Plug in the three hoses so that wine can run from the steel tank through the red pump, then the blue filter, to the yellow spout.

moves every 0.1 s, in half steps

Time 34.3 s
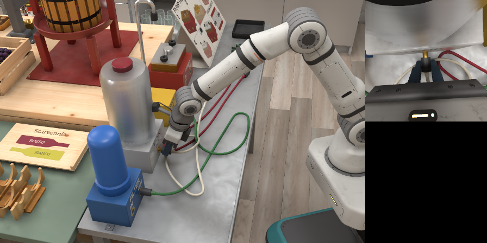C540 R472746501466594509526500597021e570640498

R479498507500500504500
R472500508501500506500
R475500509
R472500508501500506500
R477500508
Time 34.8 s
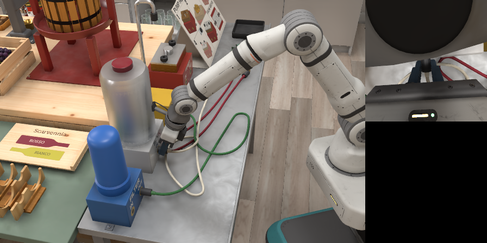C540 R469746502466594508525500597021e567642498

hold
hold
R488500504
R496500502502500504500
R500500500501500502500
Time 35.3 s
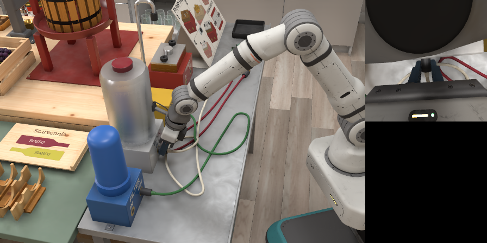C540 R469746502465593508525500597021e568641498

R502500499
R504500498
hold
hold
R500500500
hold
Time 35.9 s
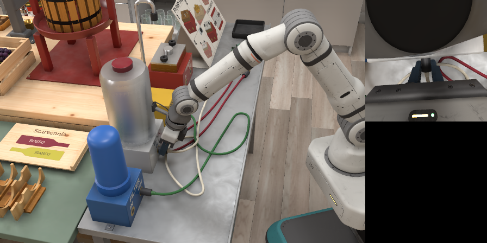C540 R469746502465593509525500597021e568641498

hold
hold
R500500500500500500515
hold
hold
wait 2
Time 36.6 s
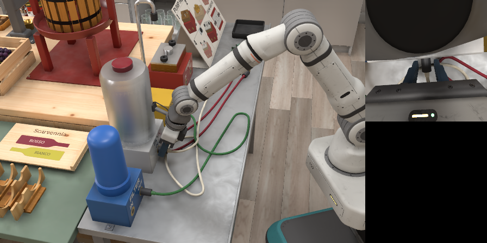C540 R469746502465593509525500597036e568641498

hold
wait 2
R512474498500504500500
R525446500500510500500
R543422518498526501500
R555422544496542502503
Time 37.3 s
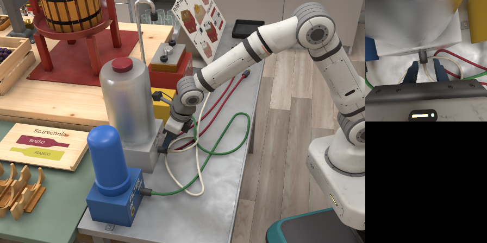C540 R475735504466593512536501593036e575637498

R559442577496554502500
R560468602496558502500
R559490616496558502500
R556496620497558504500
R556498620499558503500
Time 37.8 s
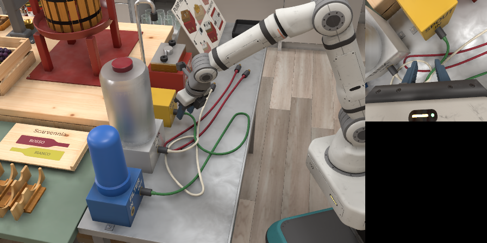C540 R490729529472593525576505565039e587631504

R556500620499558503500
R556500620499558503500
R556498620499558503500
R556500620497558504500
R556502620496558502500
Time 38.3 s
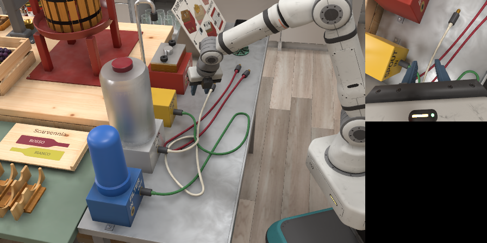C540 R504728559484593535598509520039e590631511

R555508618497558504500
R552516615499558503500
R544536605499556503500
R535554592498552501500
R524558567498538501500
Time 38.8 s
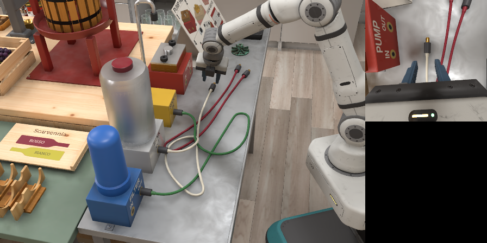C540 R515736585500593536596511473039e585634522

R513548541500526500500
R506526520
R501510506
R500500500501500502500
hold
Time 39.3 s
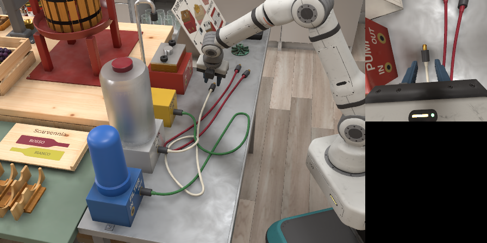C540 R516741588502593537593512466039e582637526

R500500500
hold
R500506504
R500518509
R499532516
R501540520
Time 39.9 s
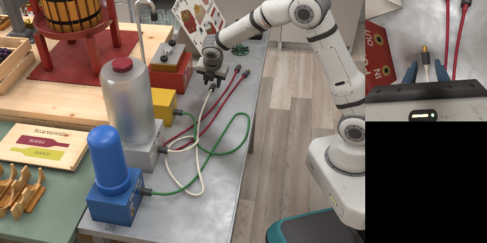C540 R516745590502593537593512466039e580638527

R501540520502498499500
R501534515
R500522509
hold
hold
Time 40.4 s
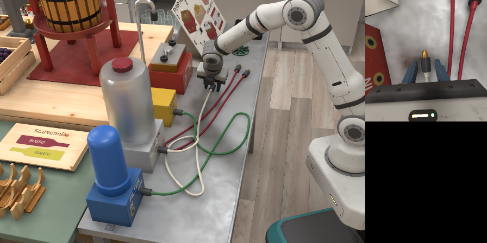C540 R516752593502593537594512467039e577641530

R500498500500500500462
hold
hold
hold
hold
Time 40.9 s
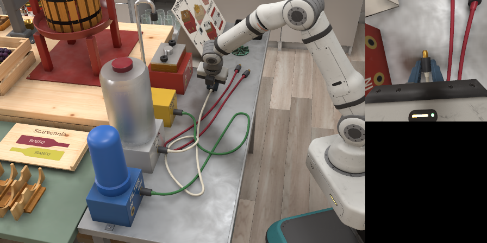C540 R516751593502593537594512467021e577641530

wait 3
R500480500500496500500
R499462498500488500500
R499458498502470499500
R499470498503456496500
R499476498503448496500
